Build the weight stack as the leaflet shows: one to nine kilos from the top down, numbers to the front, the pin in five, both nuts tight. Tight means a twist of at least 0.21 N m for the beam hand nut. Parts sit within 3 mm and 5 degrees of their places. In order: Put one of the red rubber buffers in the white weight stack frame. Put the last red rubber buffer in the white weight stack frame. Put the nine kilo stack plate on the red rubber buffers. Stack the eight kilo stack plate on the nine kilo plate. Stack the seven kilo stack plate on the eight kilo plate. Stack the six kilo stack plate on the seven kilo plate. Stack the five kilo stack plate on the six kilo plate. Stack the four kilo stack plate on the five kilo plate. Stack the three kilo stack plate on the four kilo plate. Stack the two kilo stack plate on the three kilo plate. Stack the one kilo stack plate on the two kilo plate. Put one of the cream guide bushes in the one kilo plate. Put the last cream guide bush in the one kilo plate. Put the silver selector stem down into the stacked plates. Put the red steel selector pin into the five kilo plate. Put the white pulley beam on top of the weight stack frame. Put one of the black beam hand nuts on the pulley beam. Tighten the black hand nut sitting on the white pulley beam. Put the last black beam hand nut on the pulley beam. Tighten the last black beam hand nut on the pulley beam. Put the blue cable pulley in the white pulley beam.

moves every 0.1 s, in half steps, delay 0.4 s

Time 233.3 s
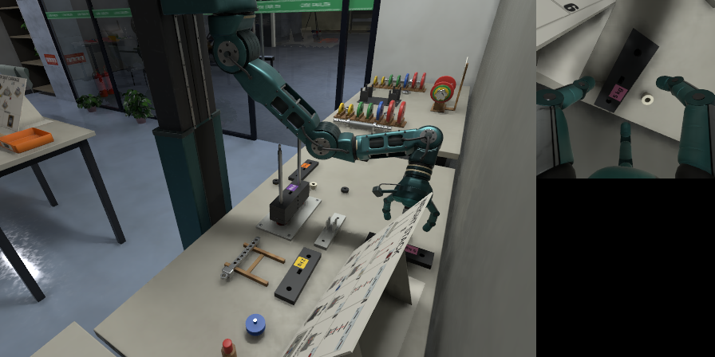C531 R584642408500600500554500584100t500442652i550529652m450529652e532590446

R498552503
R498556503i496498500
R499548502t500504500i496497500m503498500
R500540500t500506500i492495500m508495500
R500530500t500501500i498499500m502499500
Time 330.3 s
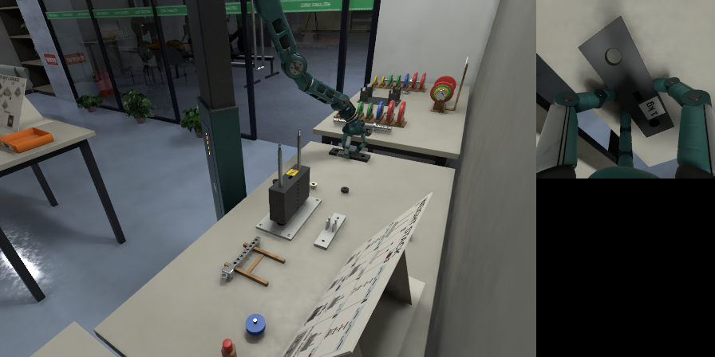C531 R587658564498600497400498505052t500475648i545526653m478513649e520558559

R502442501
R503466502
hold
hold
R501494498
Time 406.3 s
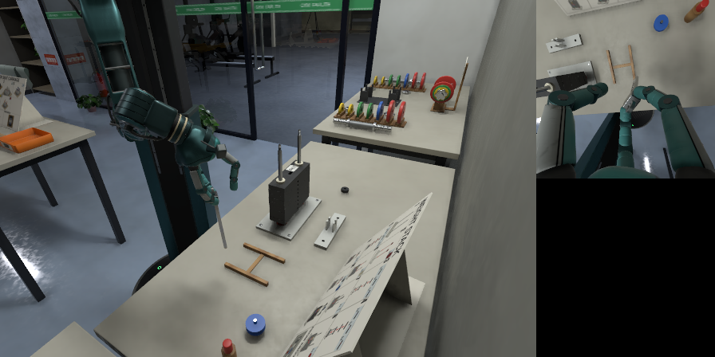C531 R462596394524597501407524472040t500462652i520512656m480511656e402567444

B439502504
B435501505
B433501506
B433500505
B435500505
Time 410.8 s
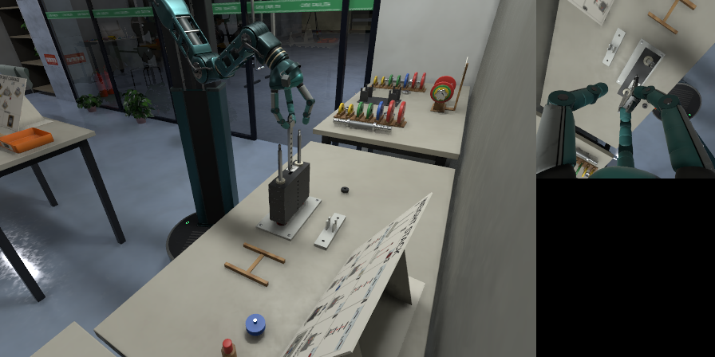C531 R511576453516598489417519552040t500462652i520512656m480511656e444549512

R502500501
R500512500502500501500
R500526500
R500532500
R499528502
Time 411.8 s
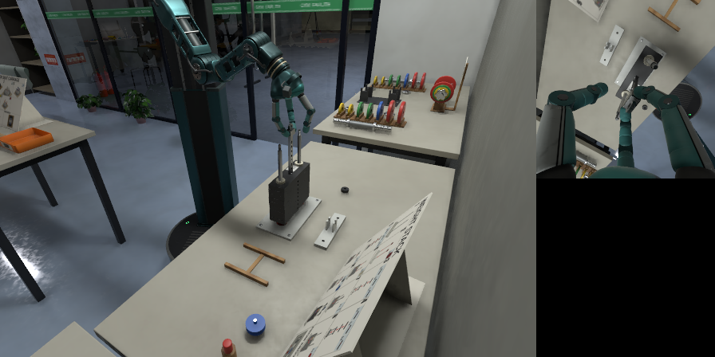C531 R511583453515598490416518552040t500462652i520512656m480511656e444550513

R497526500
R497554500
R497568500
R500568500500500500500
R500568500
R500566500
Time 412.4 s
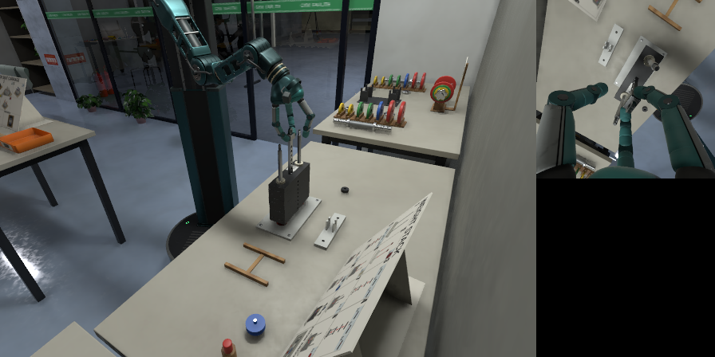C531 R511588453515598490416518552040t500462652i520512656m480511656e443551514

R499560502
R499550502
R499538502
R500528500
R500514500
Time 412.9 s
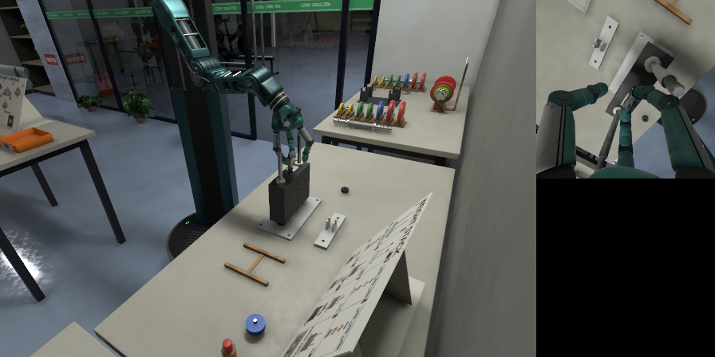C531 R511607453514598490416517552040t500462652i520512656m480511656e441552515

hold
hold
Ri506503500m492505500
Ri509505500
Rm493504499
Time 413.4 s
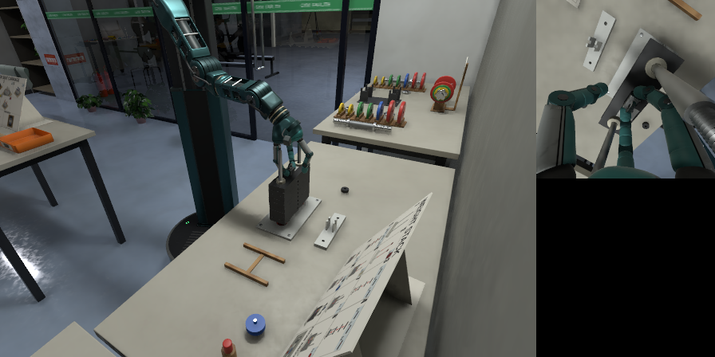C531 R511615453515598490416518552040t500462652i520512656m480511656e442552515

Ri505503500m496502500
Ri499499500m501500500
Ri497498499m501499500
hold
Ri497498498
Ri500500498m500500498
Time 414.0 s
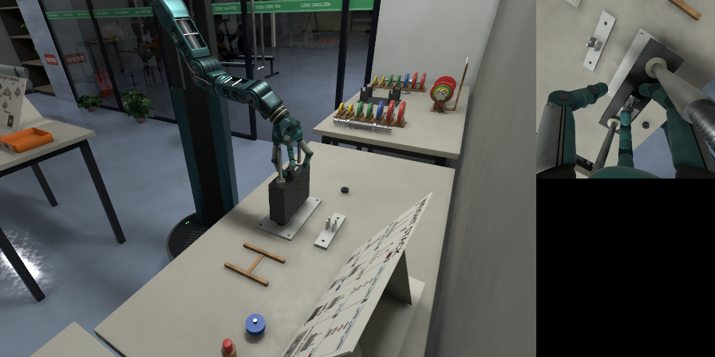C531 R510615453515598490416518552050t500461652i527515656m474515655e442552515

Ri501501498
hold
Ri502501499m499501499
R498496499t500503500i496498499m504498499
R498468499t500508500
R495440503t500512500
R470438519t500503499i495497498m505497498
R438452533t500511496i484491493m516491493
R413460526502504501500t500504500i501500500m500500501
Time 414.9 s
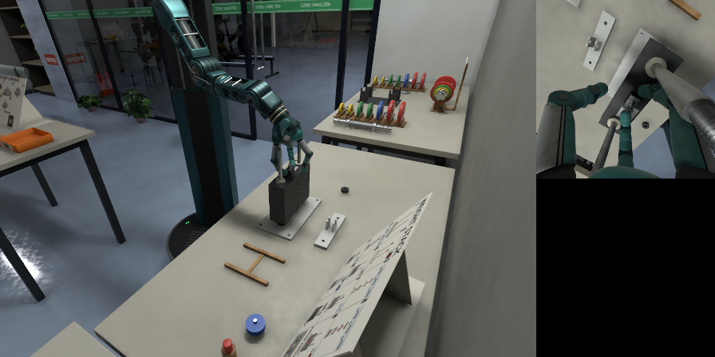C531 R510615453515598490416518552048t500462652i526515653m474515653e442552515

R400462508503508500500t500506499i496497498m505497498
R398470471503514500500t500497502i508505503m492505503
R405478436505520504500t500499501
R417486412508524509500
R431492400510524510500i503502501
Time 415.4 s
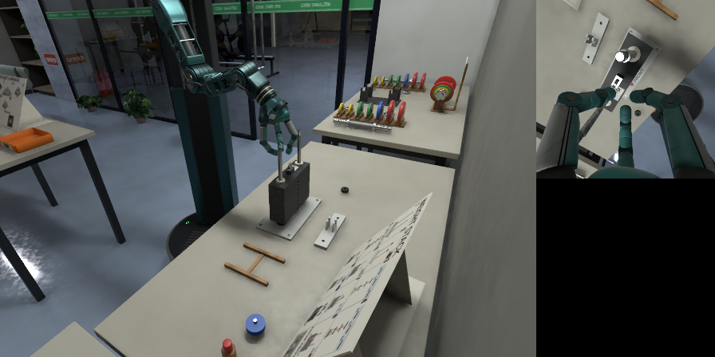C531 R499600458515598489417518553020t500476650i513508649m486508649e433560522

R435494395510522510500
R436494397510522510500
R437494402508522509500
R441492413505522509500
R449492435504516508500
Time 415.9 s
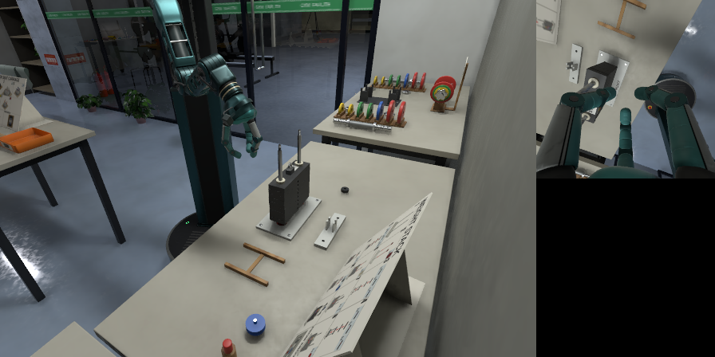C531 R475595441510599493428512568033t500475652i521512652m479512652e426558513

R461492459502510504500
R478494483500506503500
R492496497
hold
hold
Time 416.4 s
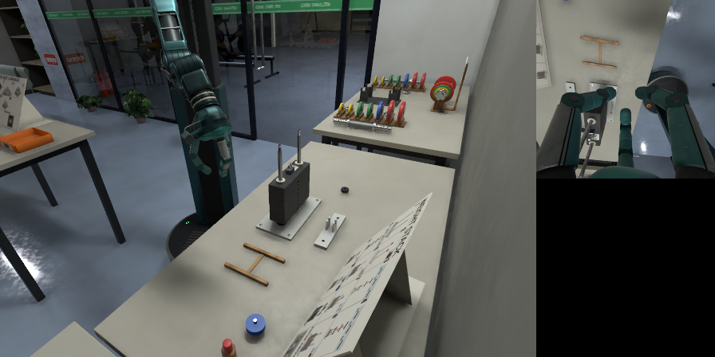C531 R458593417501600500441500581034t500475652i522513652m478513652e426542493

hold
B505500501
B515500503
B525500506
R499506492501500498500 B535500508
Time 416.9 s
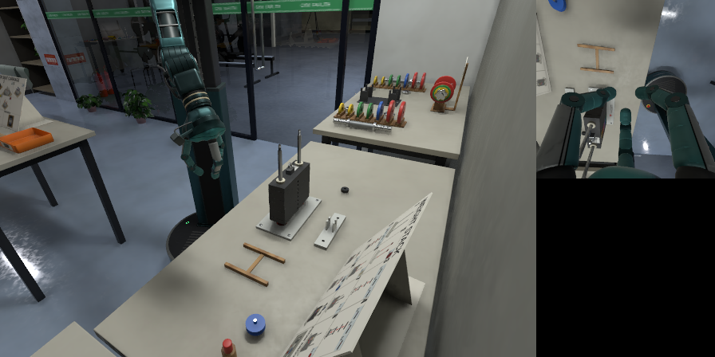C531 R455592415500600500443500582034t500475652i522513652m478513652e425540491

B544500510
B551501512
B557501514
B562501513
B566501514
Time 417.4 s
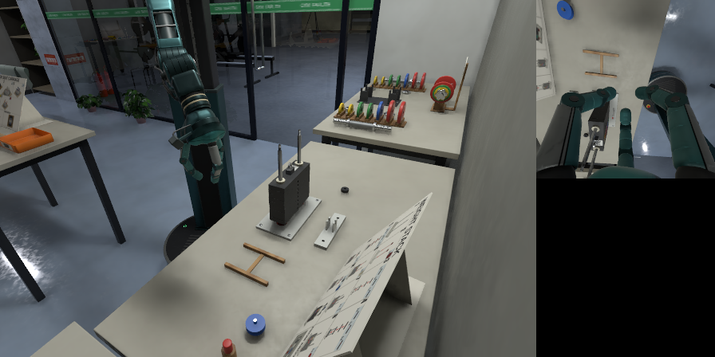C531 R456592406500600500442500582034t500475652i522513652m478513652e424541482

B567501515
B567501515
B566501514
B563501513
B557501512
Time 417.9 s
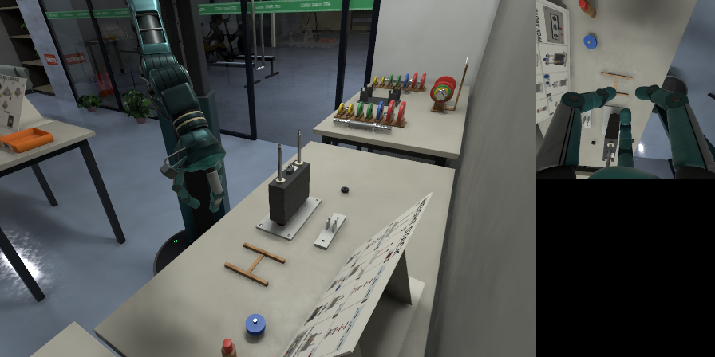C531 R460592377500600500438500579034t500475652i522513652m478513652e424540451

B550501511
B543500509
B535500507
B525500506
B515500504
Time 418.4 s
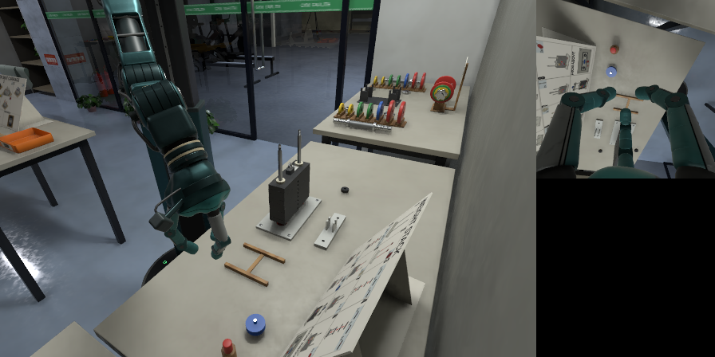C531 R466593345500600501434500575034t500475652i522513652m478513652e426540418

hold
hold
B500500500
R499502502
R500516497e500514500
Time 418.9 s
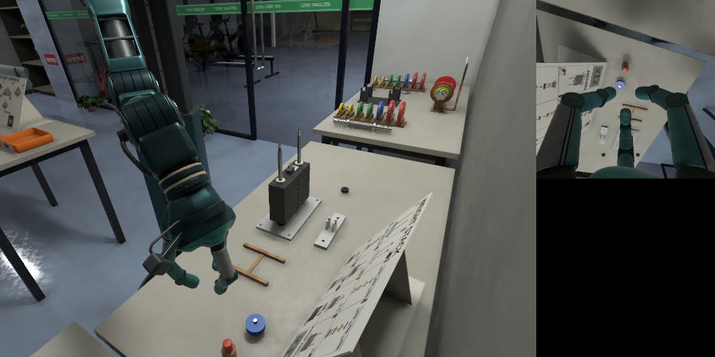C531 R469593329500600501432500573034t500475652i522513652m478513652e427540401

R501532496e500530500
R501542498e500540500
R500546500e500542500
R500548503e500542500
R499544502e500542500
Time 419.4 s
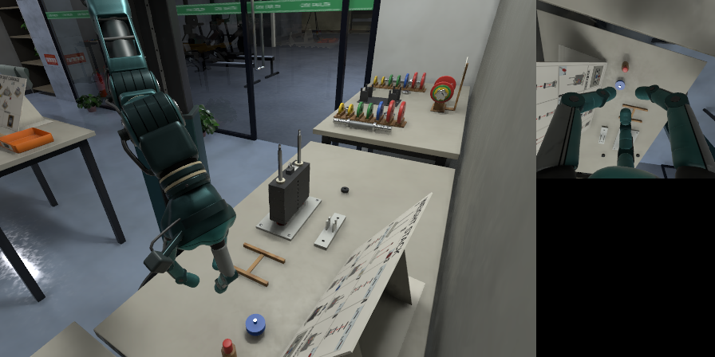C531 R469594330500600500432500573034t500475652i522513652m478513652e427541401

R500542500e500542500
R498542499e500542500
R500540500e500540500
R500538500e500540500
R500538500e500540500
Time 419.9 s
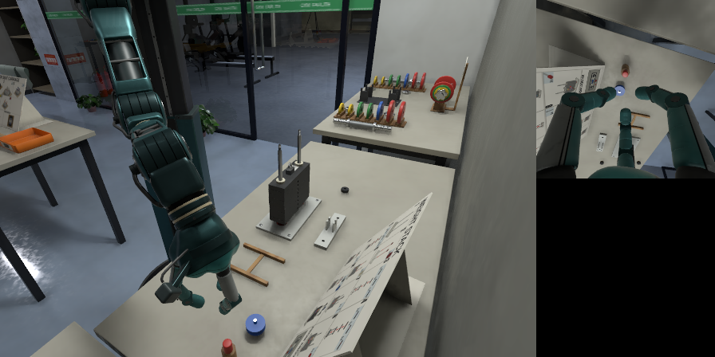C531 R469606330500600500432500573034t500475652i522513652m478513652e427553401

R500538500e500540500
R500538500e500540500
R500540500e500540500
R500540500e500540500
R500536500e500540500
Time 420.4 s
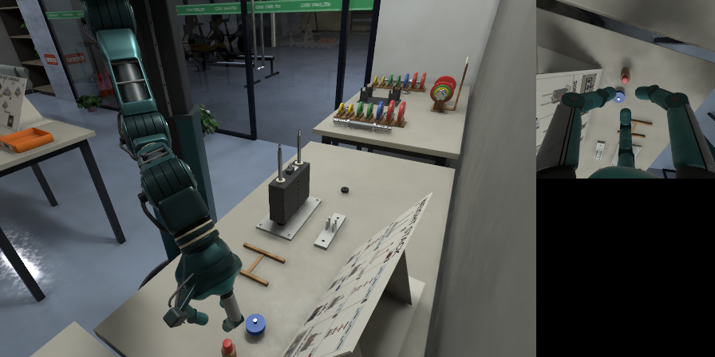C531 R469618330500600500432500573034t500475652i522513652m478513652e427564401

R500524500e501538498
R500512500
hold
hold
hold
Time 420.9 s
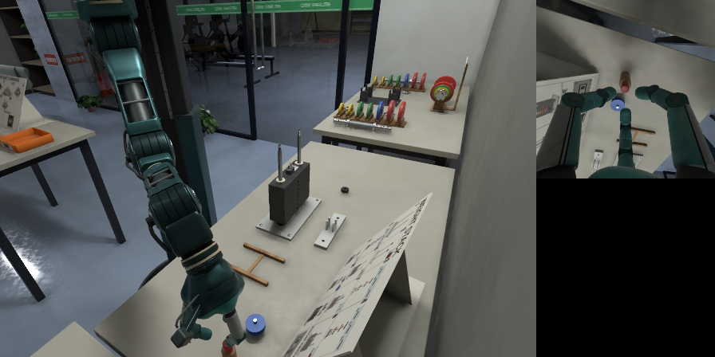C531 R469628330500600500432500573034t500475652i522513652m478513652e427575401

hold
R502522507
R506542512
R503546510
R500540503
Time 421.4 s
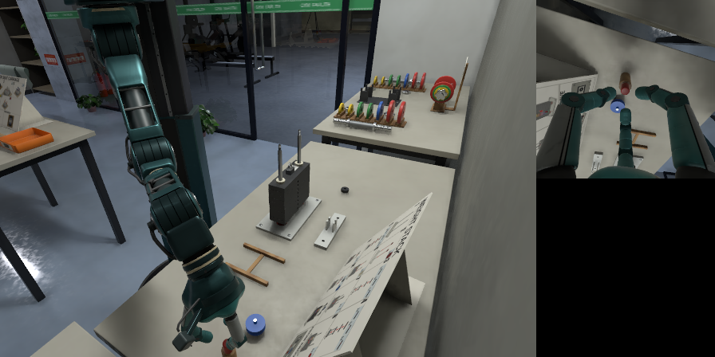C531 R469630330500600500432500573034t500475652i522513652m478513652e427578401

R500536500
R500526500
R500514500
hold
hold
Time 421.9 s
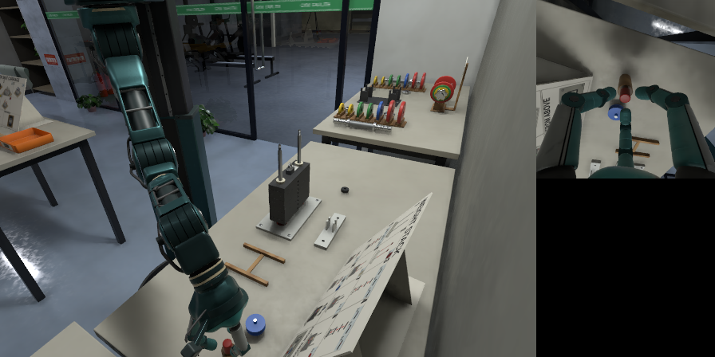C531 R469640331500600500432500573034t500475652i522513652m478513652e427579403

hold
Rt500502500i499499500m502499500
Rt500504500i497498500m504498500
Rt500504500
Rt500504500i497498500m504498500
Rt500504500i497498500m504498500
Rt500504500i497498500m504498500
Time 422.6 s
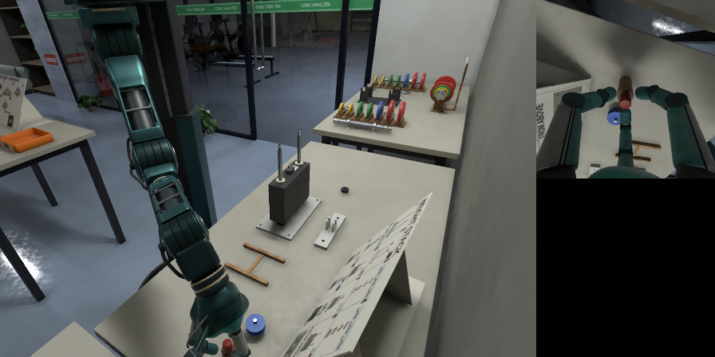C531 R469642331500600500432500573032t500476652i522512652m479512652e427579403

Rt500504500i497498500m504498500
Rt500504500i497498500m504498500
Rt500504500i497498500m504498500
Rt500499500i496498500m500500499
Rt500499500m499500500
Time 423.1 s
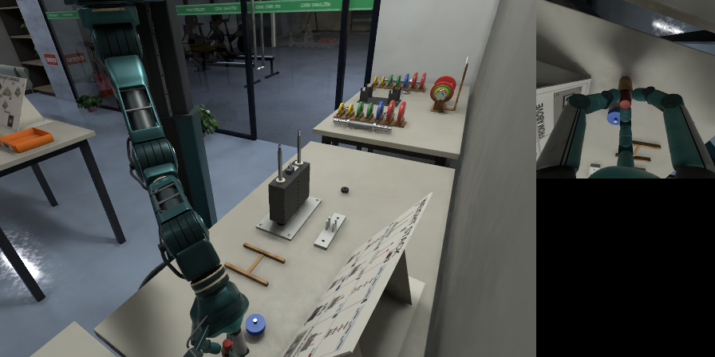C531 R469642331500600500432500573020t500483652i517510652m485509652e427579403

Rt500507497i493496497m509495496
Rt500519491i481489487m522487487
Rt500523487i475486481m528484480
R502498501
R500480500t500521488m526485481
R500458500
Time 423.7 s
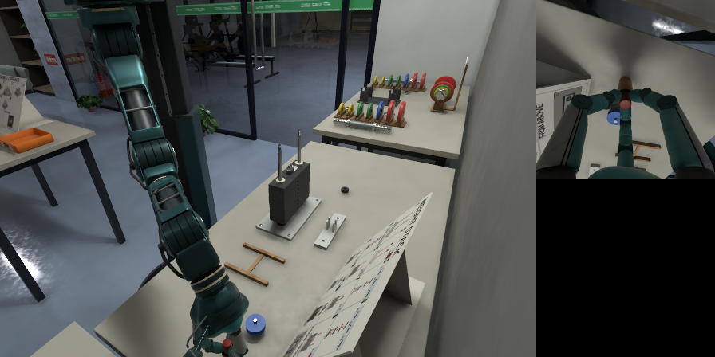C531 R469642331500600500432500573014t500485652i513508652m487508652e427579403

R500438500i476486483
R500430500
R500438500t500522487i474485481m528484479
R500454500t500524485i471484478m531483476
R500474500t500524486i472484479m530483477
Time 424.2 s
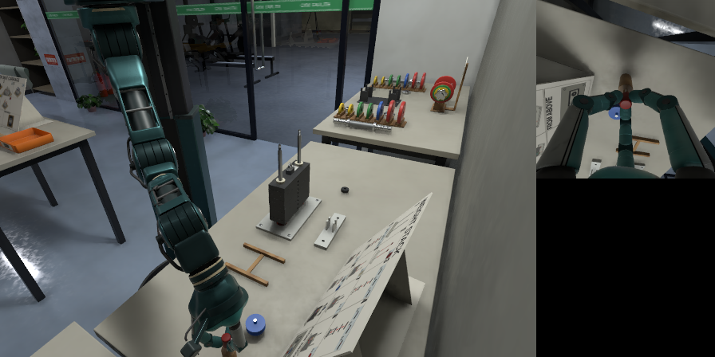C531 R470636331500600500432500573011t500486652i512507651m488507652e427579403

Rt500520488i476486483m526486481
Rm526486481
Rm526486481
R503498502499498502500
R524490519491492505500
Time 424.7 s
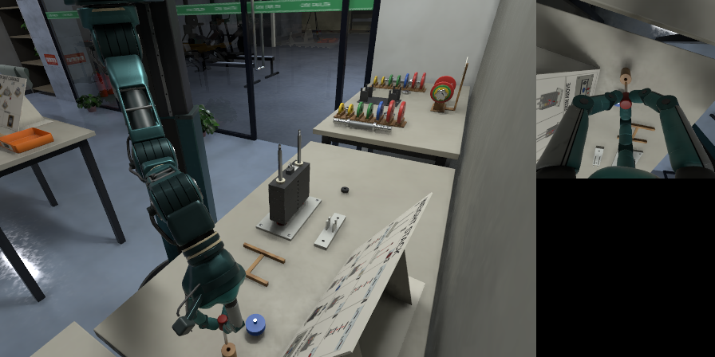C531 R469624331500600500432500573011t500486652i512507651m488507652e428578402

R547482537481482508500
R564476555470474509500
R574474568464472510500m527486481
R577476576461470510500t500522487i475486481m528485479
R575480577463468509500t500521488i476486482m527486480
R567484570465470508500t500520488i476487483m527486481
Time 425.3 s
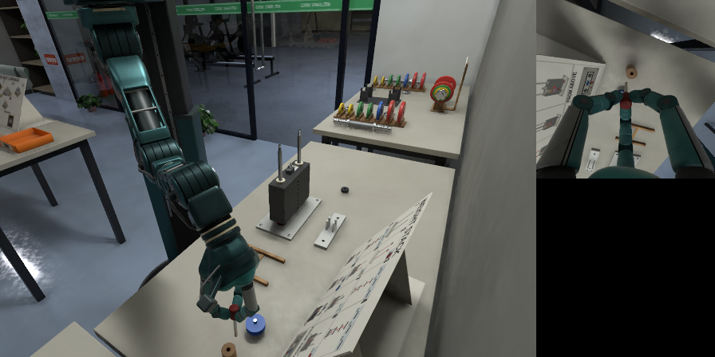C531 R476621336496599490425504566011t500486652i512507651m488507652e430581406

R559484561468474508500t500523486i473485480m530484477
R543486549476482504500t500520488i476487483m527486481
R527488537483488502500m527486481
R514492518492492501500m527487481
R505498507m527487481
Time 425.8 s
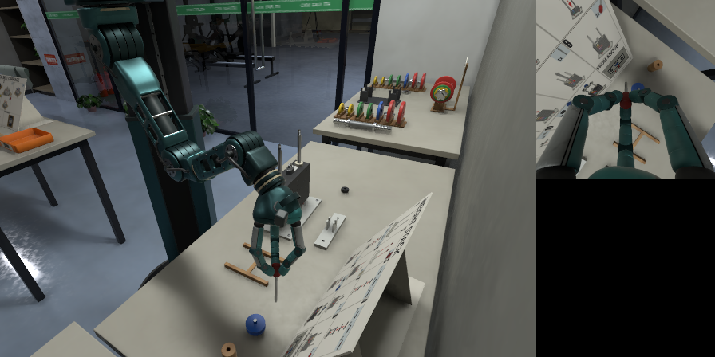C531 R496615355496589455409516539011t500486652i512507651m488507652e436591426

Rm527487481
Rm527487481
Rm527487481 B500500501
Rm527487481 B498500510
Rm527487481 B494500527
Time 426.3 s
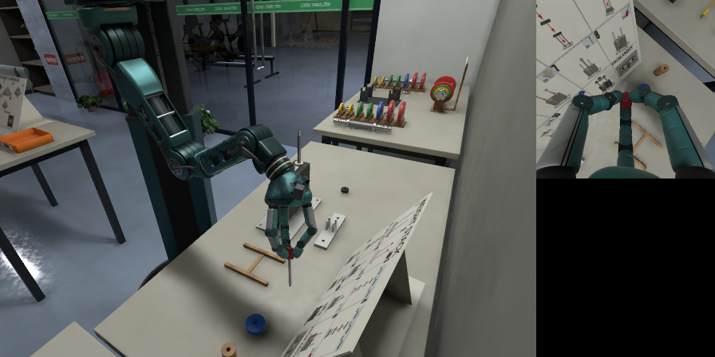C531 R502613361499584445406518529011t500486652i512507651m488507652e436594433

Rm527487481 B491500545
R503498505m528487481 B489499557
Rm528487481 B487499562
Rm528487481 B487499559
Rm528487481 B489499550
Ri476487484m528487481 B493500537
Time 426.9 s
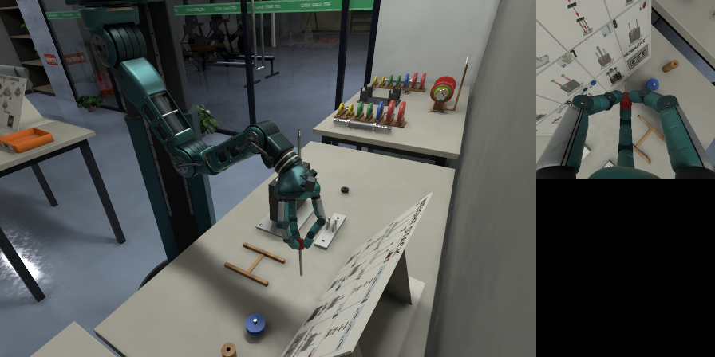C531 R510613371503584446404518523011t500486652i512507651m488507652e440594438

Rm528487481 B497500519
R498502496m528487481
R498502493m528487480
Rm528487480
Rm528488480
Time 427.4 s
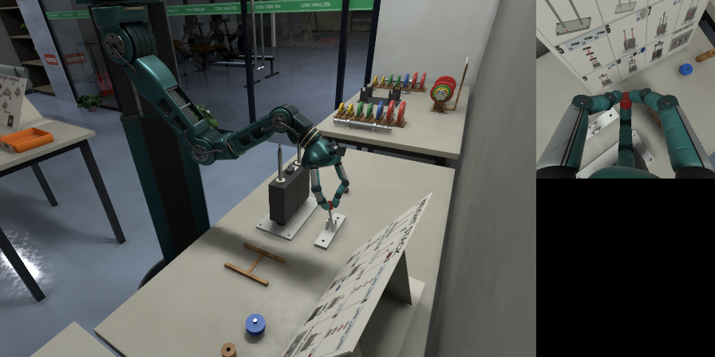C531 R529612402513584447402518503011t500486652i512507651m488507652e447594453

R500498503m528488481
Ri476487484m528488481
Ri476487484m528488481
Rt501520488m528488480
Rt501520488m528488480
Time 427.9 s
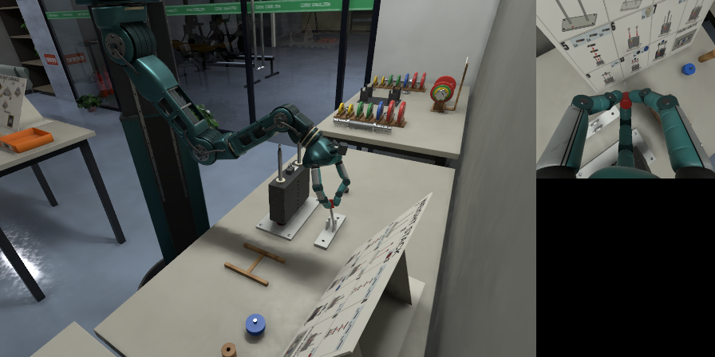C531 R530613403514584447402518502011t500486652i512507651m488507652e447594453

Rt501520488m528488480
R496500525496494502500t501520489i476487484m528488481
R491498557491486505500t501520489i476487484m528488481
R485478580488480506500t501520488m528488480
R481448589489476501500t501520488m528488480
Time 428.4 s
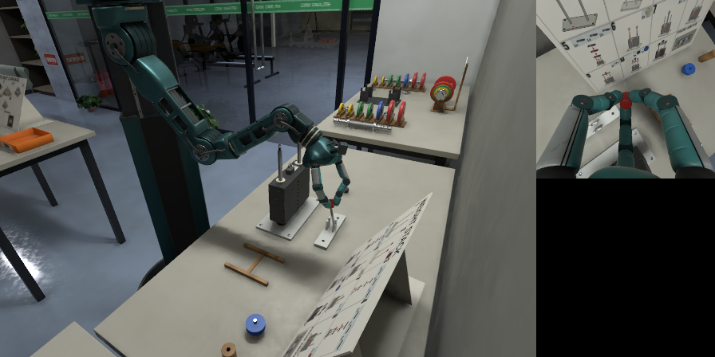C531 R530613403514584447402518502011t500486652i512507651m488507652e447594453

R472430590488472496500t501523487i474486481m531487478
R466426588487468490500t501525484i471484477m534485473
R459436585480464484500t501528482i468482474m536483470
R452450584469462481500t501528481i467482473m537483469
R445470579463462479500t501528482m537483469
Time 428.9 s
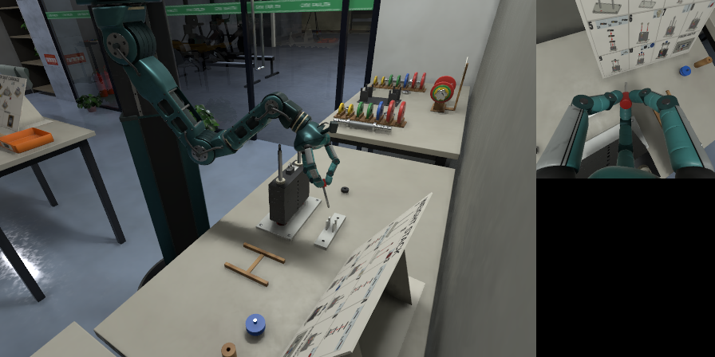C531 R527605421522579443403515484011t500486652i512507651m488507652e443598460

R442486571457464477500t501528482m537483469
R435502566452468480500t501528482m537483469
R425516563448472485500t501528482m536483469
R417532560445474492500t501528482i467482473m537483469
R414546557443474504500t501528482i467482473m537483469
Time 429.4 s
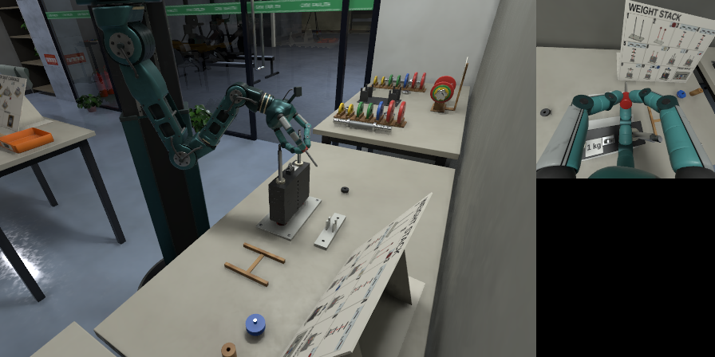C531 R515591443554557438418521447011t500487652i512507651m488507652e424606469

R418558553443478511500t501528482i467482473m537483469
R427570544443480514500t501528482i467482473m537484469
R441580540444482517500t501528482i467482473m537484469
R450592537444484520500t501527482m537484469
R461600533446486521500t501527482m537484469
